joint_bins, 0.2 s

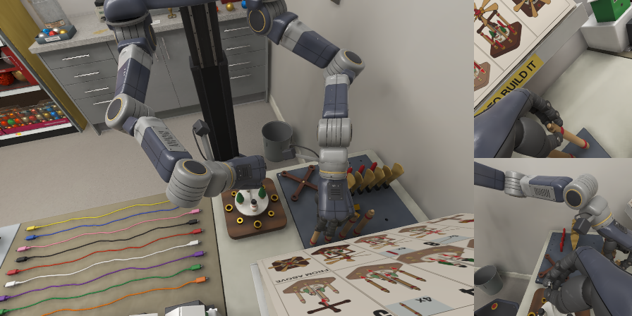R joints 1 76 -60 31 109 -98 -40, 504 42 232, -64 7 -77, 10 99 0, 0, tips 15 40 124, 24 53 125, 6 55 125, -10 43 56, -22 42 51. L joints 38 67 -80 68 54 -49 18, 667 192 135, 9 -3 -100, -96 25 -9, 6, tips 14 -36 124, 24 -56 125, 6 -58 125, -10 -42 56, -22 -42 51. Torso joints 617. Base. Camera 883 -16 708, -65 5 -76, 19 98 -9

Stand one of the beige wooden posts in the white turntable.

128 128 128 128 128 128 128 0 126 118 132 129 132 130 128 132 130 128 128 128 128 128 128 129 133 126 131 131 126 131 0 128 128 128 128 128 128 128 128 128 128 128 128 128 128 128 129 128 128 128
